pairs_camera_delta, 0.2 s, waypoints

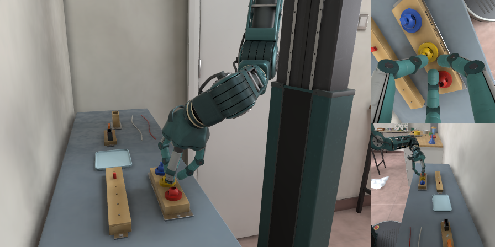R -26 110 657, -26 84 48, 66 51 -54, 17, tips 0 -18 152, 14 8 153, -14 8 153. Camera 347, 1 -96 -28

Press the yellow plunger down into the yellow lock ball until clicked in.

position x=+0 y=+10 z=+4 rotation rx=-0.2 ry=+0.2 rz=-1.2 grip=-1 thumb thumb_x=+0 thumb_y=+2 thumb_z=+1 index index_x=+0 index_y=+0 index_z=+0 middle middle_x=+0 middle_y=+0 middle_z=+0
